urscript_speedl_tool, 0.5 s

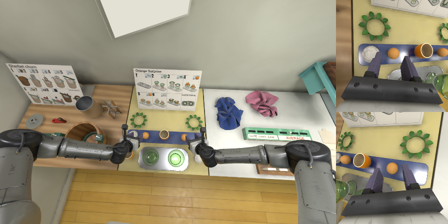R 139 761 173, -30 68 67, 95 13 28, 48. L -185 762 181, 25 73 63, 96 -13 -23, 48. Base. Head 5 66. Camera 885, 0 91 41, 100 0 0

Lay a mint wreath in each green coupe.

speedl(in_tool([0.093, 0.174, 0.125, -0.33, 0.02, 0.05]), a=5) # right
rq_move(125) # right
speedl(in_tool([0.113, -0.146, 0.136, 0.30, -0.09, -0.08]), a=5) # left
rq_move(125) # left
set_base([0.000, 0.000, 0.000])
set_head([0.00, 0.00])
